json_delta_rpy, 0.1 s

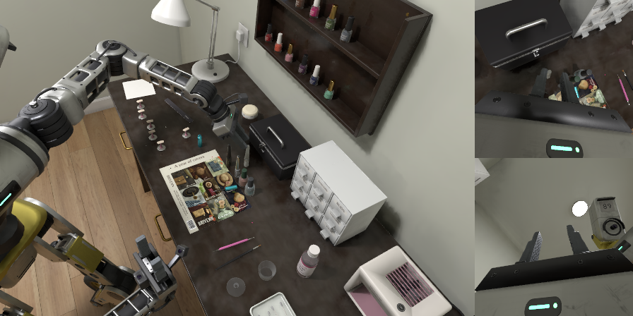R 380 50 244, 0 0 100, -83 56 0, 50. L 451 522 133, 59 9 -80, 14 -99 0, 26. Camera 612 -190 889, -16 64 -75, 95 30 5

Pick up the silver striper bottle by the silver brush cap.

{"left": {"position": {"x": -9.5, "y": -14.4, "z": 6.8}, "rotation": {"roll": 0.3, "pitch": -2.4, "yaw": 1.4}}}
